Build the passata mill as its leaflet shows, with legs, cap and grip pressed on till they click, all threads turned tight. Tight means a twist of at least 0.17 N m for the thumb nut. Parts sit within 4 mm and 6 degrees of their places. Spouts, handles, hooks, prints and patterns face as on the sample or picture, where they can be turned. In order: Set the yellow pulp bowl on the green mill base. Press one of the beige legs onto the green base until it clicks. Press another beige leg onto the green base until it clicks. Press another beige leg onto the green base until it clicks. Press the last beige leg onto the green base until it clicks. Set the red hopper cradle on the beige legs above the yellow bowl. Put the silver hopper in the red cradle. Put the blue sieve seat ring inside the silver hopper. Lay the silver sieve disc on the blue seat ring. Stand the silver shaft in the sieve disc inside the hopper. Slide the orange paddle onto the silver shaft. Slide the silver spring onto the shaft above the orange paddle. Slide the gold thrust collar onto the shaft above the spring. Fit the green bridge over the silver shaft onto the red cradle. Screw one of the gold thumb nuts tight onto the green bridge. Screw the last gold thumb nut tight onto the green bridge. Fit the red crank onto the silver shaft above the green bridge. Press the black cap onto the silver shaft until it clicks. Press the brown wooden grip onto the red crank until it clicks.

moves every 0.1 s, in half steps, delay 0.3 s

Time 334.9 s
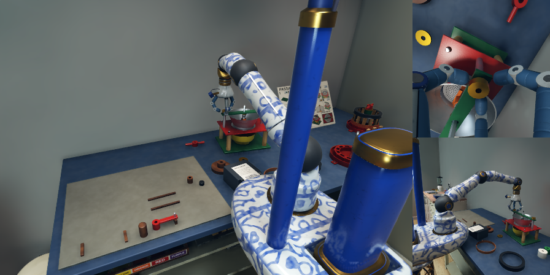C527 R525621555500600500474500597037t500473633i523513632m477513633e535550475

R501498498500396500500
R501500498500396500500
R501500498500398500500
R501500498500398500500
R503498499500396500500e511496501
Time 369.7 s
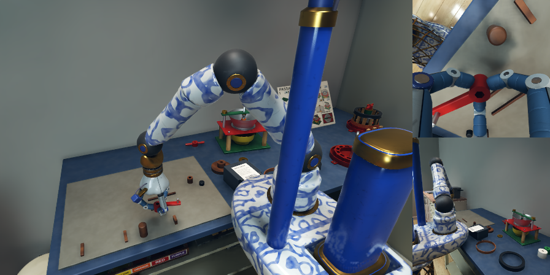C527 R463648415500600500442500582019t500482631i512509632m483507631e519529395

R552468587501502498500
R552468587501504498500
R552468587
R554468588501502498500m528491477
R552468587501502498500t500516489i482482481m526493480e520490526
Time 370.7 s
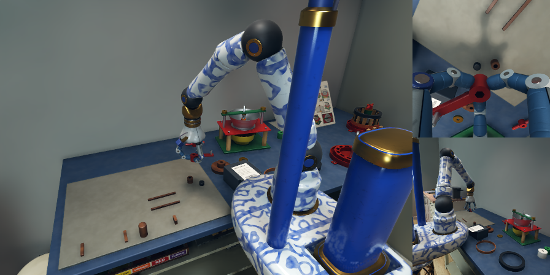C527 R491630462500600500447500585019t500482631i512509632m484507631e536517416

R554472588503502499500
R554472588503504499500
R552472587
R552472587501502498500e487516538
R552472587501504498500
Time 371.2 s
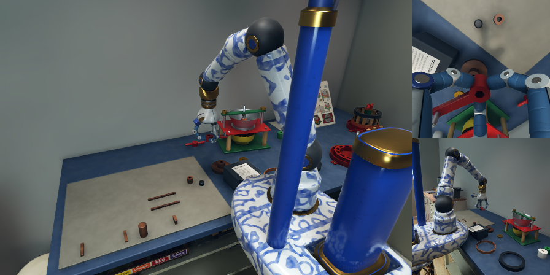C527 R506621486500600500449500586019t500482631i512509632m484507631e539516425

R552474587
R552474587500502500500i480480477m529493476
R553474585500502500500
R554476588502504501500
R552476587i478484478m526488477
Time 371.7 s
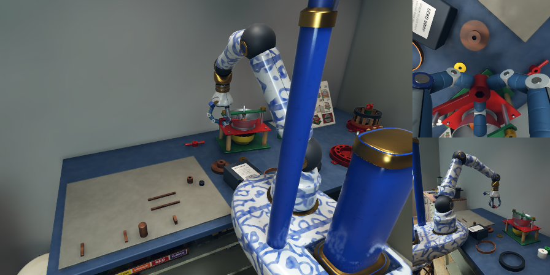C527 R521614511500600500451501587019t500482631i512509632m484507631e537521437

R554476588m523485478
R552478587500502500500t500519485i474488477m520483479
R554478588500504500500
R553480585503504499500i473490477m520482479
R550484579
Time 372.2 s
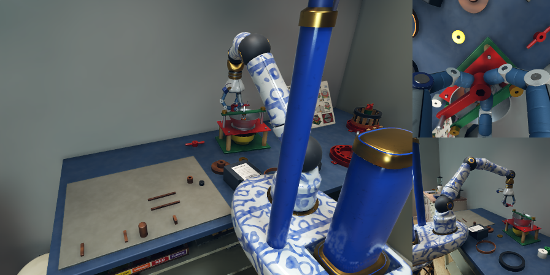C527 R536607535500600499454501589020t500481632i517502632m490514631e539529456

R539490565502502501500
R528498546i474490477m520481478
R514502525
R504500509i473491477m520480477
hold
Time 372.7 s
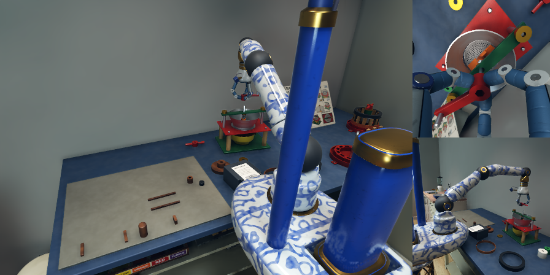C527 R550602557500600499456501590019t500481632i516503632m489514631e548545477

hold
R500504500503494499500
R500512500503486499500i475491478m522481476
R500518500503478499500
R499524502504472500500e487494491
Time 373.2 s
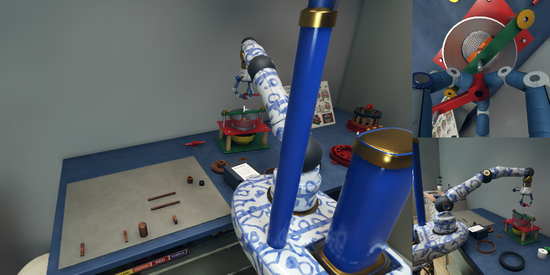C527 R552602561500600499456500590018t500481632i514504632m486511632e551549480

R499526502504474500500
R500524500503480499500
R501520498503488499500i475492478m521480476
R500518500
R498514499
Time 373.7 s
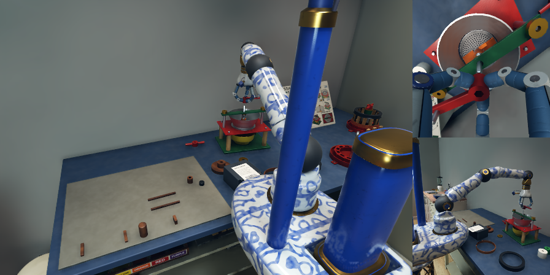C527 R552608561500600503439498579018t500481632i514505632m486511632e548547478

R500512500
hold
hold
R500500500t500519484i477490480
hold
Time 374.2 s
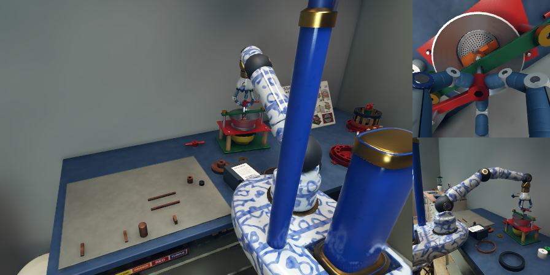C527 R552613561500600504435497576018t500481632i513506632m485510632e547546477

hold
hold
R499516497498496499500
R496532498497492496500
R496530498t500520484i477491481m522480475
R498522499501496498500
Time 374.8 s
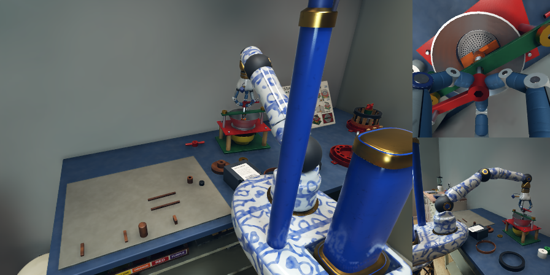C527 R552614561500600504434497575018t500481632i512507632m485510632e547547477

R499512497
hold
R500500500
hold
Rt500516489i482493487m518484482
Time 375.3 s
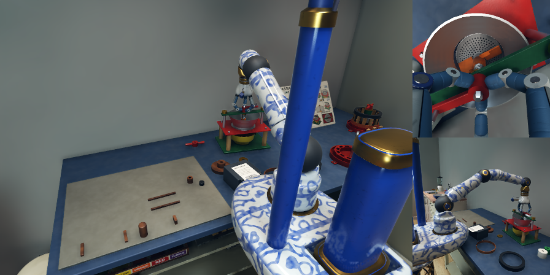C527 R551620560502600503431499573018t500481632i512507632m484509632e546548478

Rt500506496i493497496m507494495
Rt500499500i500500501m500500501
Rt500498500i501501500m499500500
Rt500498500i502501500m499501500
R500502500t500498499i502502499m498501499
Rt500495500i507504500m495503500
Rt500492500i510506501m491505500
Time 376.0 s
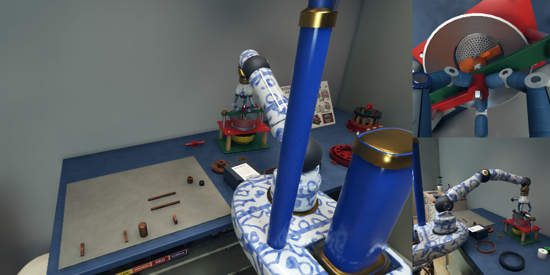C527 R551620560502600503431499573021t500479633i513507632m483510633e546548478

Rt500494500m494503500
Rt500497500
R500496500
R500478500t500501500i501501500
R500458500
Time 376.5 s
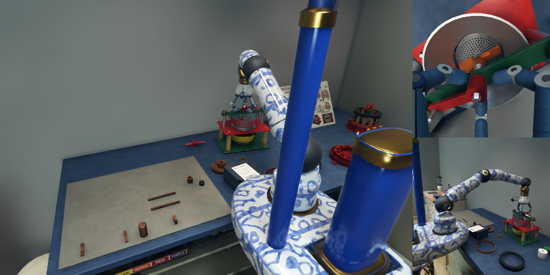C527 R551620560502600503431499573039t500471632i523513633m476514632e546548478

R501446498
R498446495
R487464478
R473488455500498500500
R459510430498496499500e461450440
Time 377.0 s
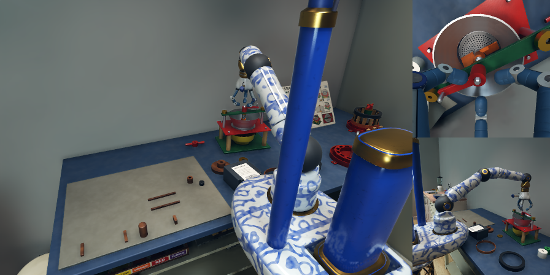C527 R551611560502600503431499573040t500472632i524514633m476514632e547546477

R450524417497496501500e459450430
R449532414497496501500
R451536415498496499500
R449538414498496499500
R449538414498496499500
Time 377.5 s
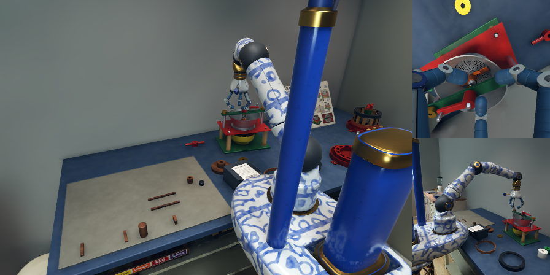C527 R541612544501600503429499571040t500472632i524514633m476514632e540535464

R451540415497496501500
R453542416497496501500
R452542418497496501500
R449542418497496501500e485490459
R450544417497496501500
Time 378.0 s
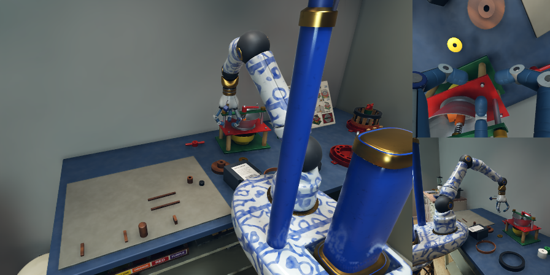C527 R527623520501600502426499568040t500472632i524514633m476514632e536525447

R450546417500496500500
R454546418500496500500
R452546418497496501500
R452548418497496501500
R453550420497494501500
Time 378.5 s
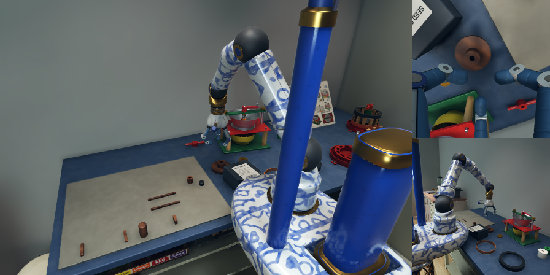C527 R513636496501600502424500565040t500472632i524514633m476514632e533522436

R456550424
R461546431499496502500e469514478
R472536450
R483524471
R493512487
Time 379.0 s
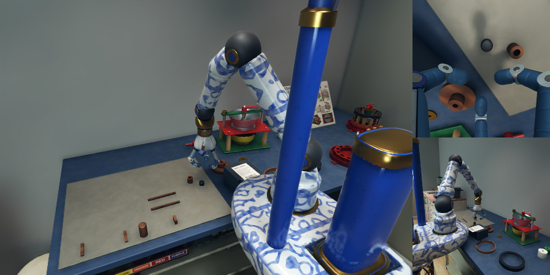C527 R501649474501600501421500562040t500472632i524514633m476514632e526524429

hold
R500500500
hold
hold
hold
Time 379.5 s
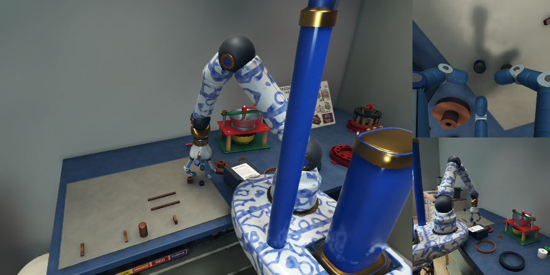C527 R497654469500600501421500561040t500472632i524514633m476514632e522526426

R503516499
R504534496
R504546497
R503550499
R502540501
R500524500
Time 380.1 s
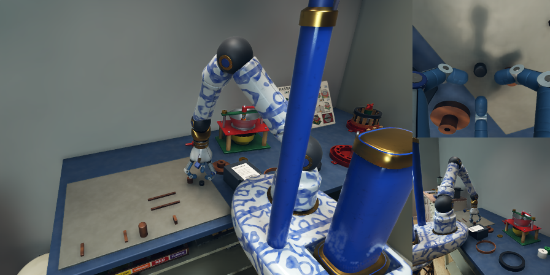C527 R498658468500600500421500561040t500472632i524514633m476514632e520528428

hold
R500502500
hold
hold
Rt500503500i497498499m502499500
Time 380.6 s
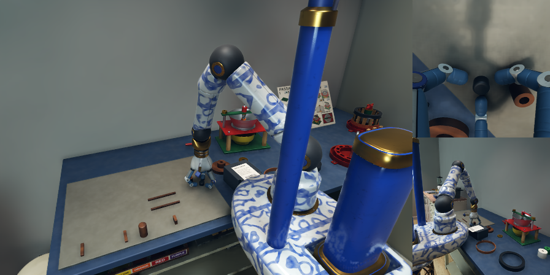C527 R498667468500600500421500561040t500472632i524514633m476514632e516533433

Rt500505500i495497499m504498500
Ri495497500
Rt500504500i496498500m504498500
Ri496498500m504498500
Rt500503500i496498500m504498500
Rt500503500i496498500m504498500
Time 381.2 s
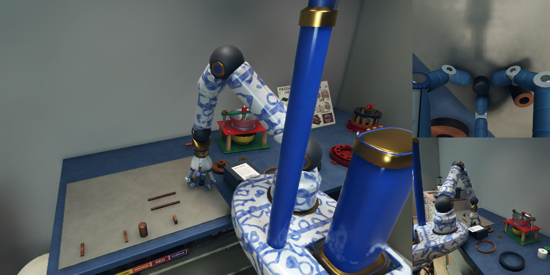C527 R498667468500600500421500561031t500477632i520511632m479512632e516533433

Rt500503500i496498500m504498500
Rt500504500i496498500m504498500
Rt500504500i496497500m504498500
Rt500502498i495497497m504497497
Rt500510493i485491488m514491489
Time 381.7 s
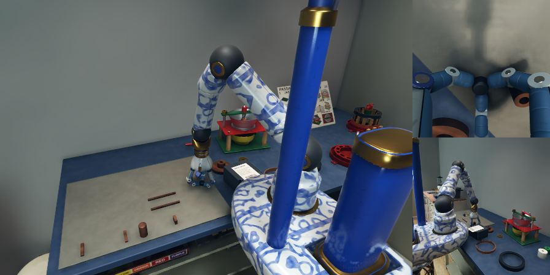C527 R498667468500600500421500561021t500481632i515509633m484509632e516533433

Rt500517486i477487477m523487478
Rt500519485i476486475m525486476
Rt500518486i476486476m524487477
Rt500518487i476486477m524486478
hold
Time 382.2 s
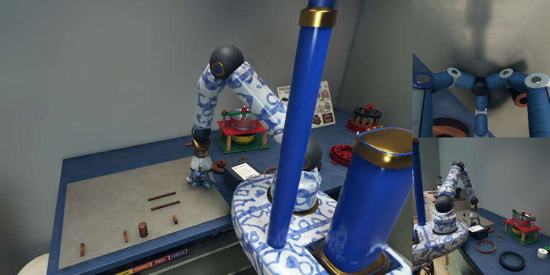C527 R498667468500600500421500561017t500483631i513508632m486508631e516533433

hold
hold
hold
R500496500
R500480500
R500460500
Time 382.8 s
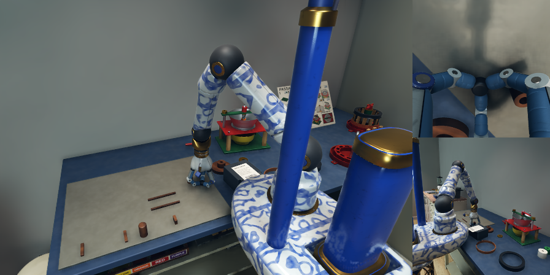C527 R498667468500600500421500561017t500483631i513508632m486508631e516533433

R504450502
R508448511
R520448532
R531448554501502498500
R541448570501504498500e526486511
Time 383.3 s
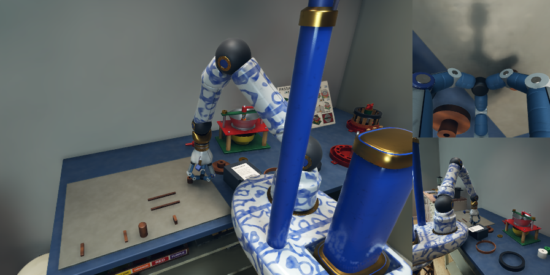C527 R498658469500600501421500561017t500483631i513508632m486508631e520529429

R544446578500504500500e525490517
R545448579500506500500
R547450580
R548450582501504498500
R547452580501504498500
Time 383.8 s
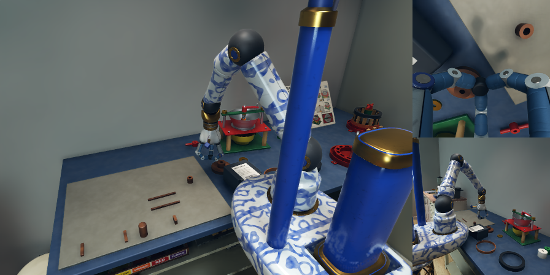C527 R508643486500600500423500563017t500483631i513508632m486508631e528523431

R547452580500504500500
R548452582500506500500
R548454582
R546454582500504500500
R548454582500504500500
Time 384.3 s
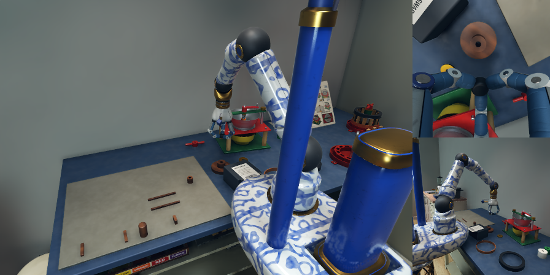C527 R521629508500600500425500567017t500483631i513508632m486508631e534523440

R548456582500504500500e505526547
R548456582500504500500
R548458582503504499500
R550458583503506499500
R548460582
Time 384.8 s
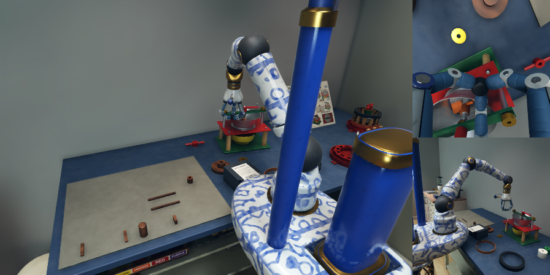C527 R535617531500600499428501570017t500483631i513508632m486508631e537528453

R545466579502504501500
R542474573502504501500
R533486555
R520498535500502500500
R507500517
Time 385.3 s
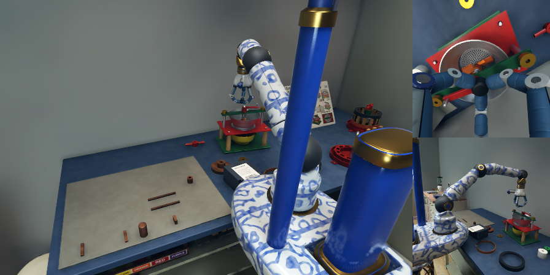C527 R548606554501600500431501573017t500483631i513508632m486508631e544539471

R502500505
hold
Ri477485476m525487478
hold
hold
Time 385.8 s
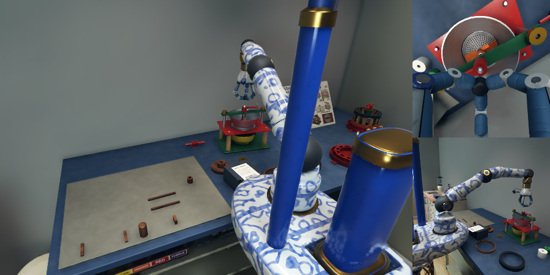C527 R552605560501600499432501573017t500483631i513508632m486508631e550548480

R500500500
R499500502
hold
hold
hold
